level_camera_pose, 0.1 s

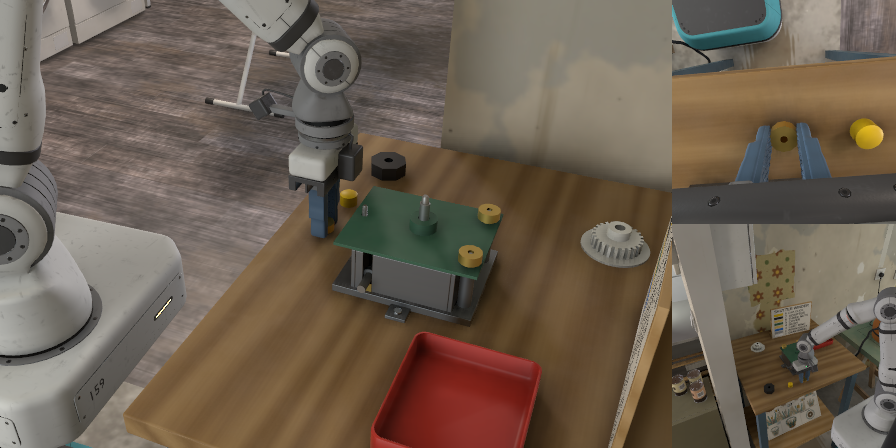R -13 536 792, -1 100 0, 38 0 92, 23. Base. Camera 1412, 0 56 83, 100 0 0
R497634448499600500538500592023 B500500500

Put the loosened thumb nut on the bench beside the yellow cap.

R497634448499600500538501593042
